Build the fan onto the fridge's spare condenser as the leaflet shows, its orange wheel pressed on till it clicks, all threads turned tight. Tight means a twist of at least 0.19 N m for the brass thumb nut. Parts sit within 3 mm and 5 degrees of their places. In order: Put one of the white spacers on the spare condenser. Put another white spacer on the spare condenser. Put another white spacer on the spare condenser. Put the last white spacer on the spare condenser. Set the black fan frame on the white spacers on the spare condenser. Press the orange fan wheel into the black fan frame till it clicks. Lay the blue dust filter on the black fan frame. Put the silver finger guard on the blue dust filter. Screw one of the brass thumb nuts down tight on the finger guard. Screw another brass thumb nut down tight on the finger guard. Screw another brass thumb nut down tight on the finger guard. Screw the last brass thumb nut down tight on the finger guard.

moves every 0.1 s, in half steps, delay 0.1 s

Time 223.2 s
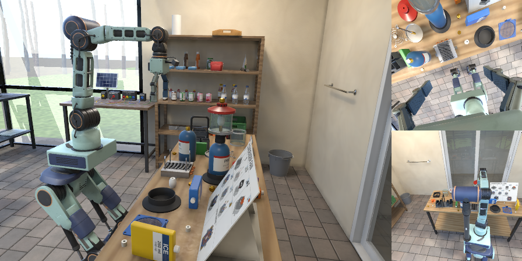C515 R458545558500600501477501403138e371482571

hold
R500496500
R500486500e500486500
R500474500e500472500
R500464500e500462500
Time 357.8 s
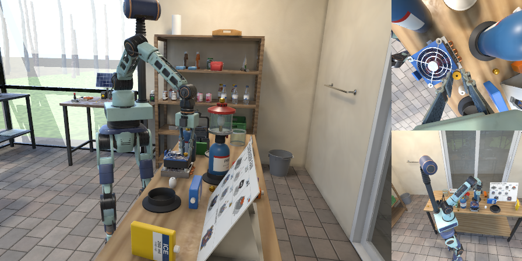C515 R489605556500600500591500459025e426485591

R502512502
R500510500
R500510500
R500510500
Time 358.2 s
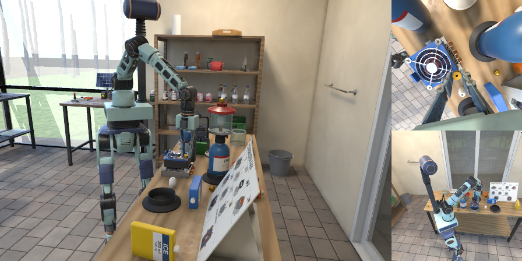C515 R490607556500600500591500459025e427487590

R500512500
R500500500
hold
hold
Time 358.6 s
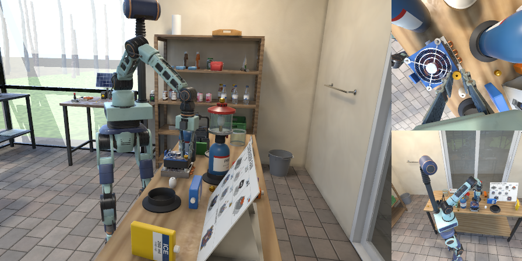C515 R490608556500600500591500459025e427487590

hold
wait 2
R500500498500546500490
R500500498500592498500
R500500500498606498500
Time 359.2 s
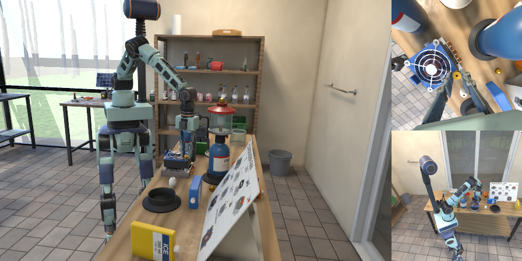C515 R490608556500600500585500447025e428487591

R500500500498606500500
R500500500498608500500
R500500500498608500500
R500500500498610500500
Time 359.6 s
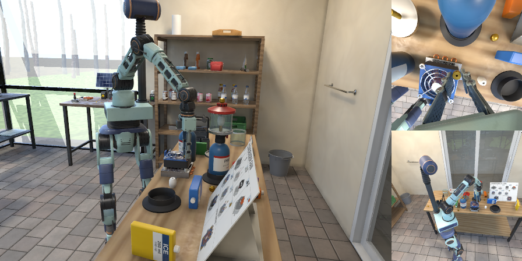C515 R490608556500600500520500402024e433484596

R500500502498608500500
R500498502498608500500
R500498502498608500500
R500498502498610500500
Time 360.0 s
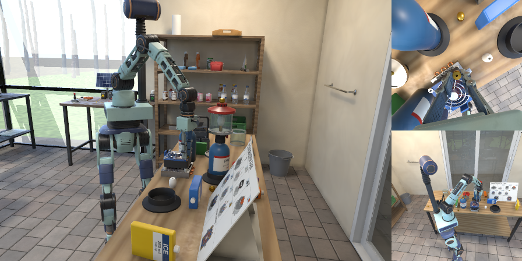C515 R490608556500600500442500419024e439483601

R500496502500606500500
R500496504500608500500
R502496504500602500500
R502496504500564500500
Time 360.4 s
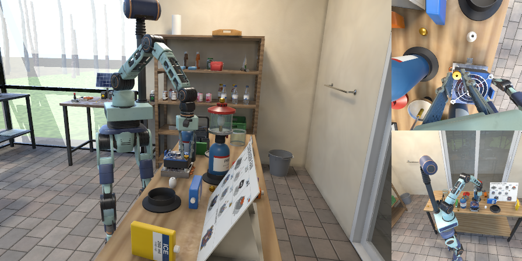C515 R489608555500600500401500488024e444483607

hold
R502496504500502500500
hold
R500498500500500500500
hold
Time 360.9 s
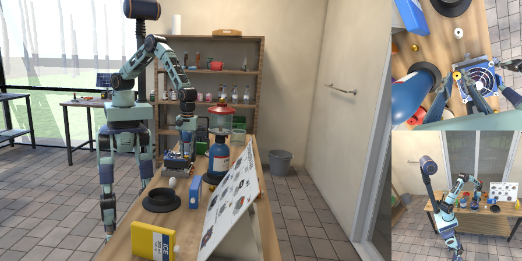C515 R489608555500600500402500517024e446483609

hold
hold
R500500500500500500500
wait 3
R500500500500492500511
R500498502500452500500
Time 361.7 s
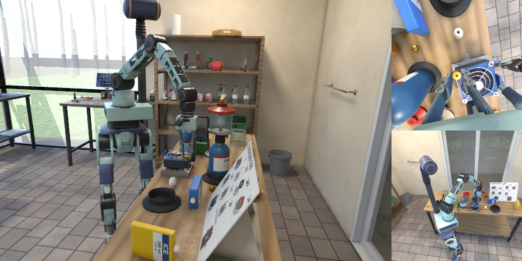C515 R489608555500600500401500517024e446483609

R502496504500412500500
R500498502500396500500
R500500500502394502500
R500500500502392502500
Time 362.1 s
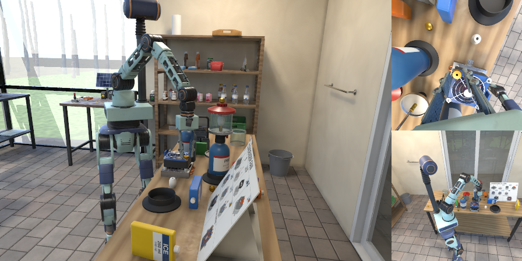C515 R490608556500600500411500455035e442482606

R500500500500392500500
R500500500500394500500
R500500500500392500500
R500502500500392500500
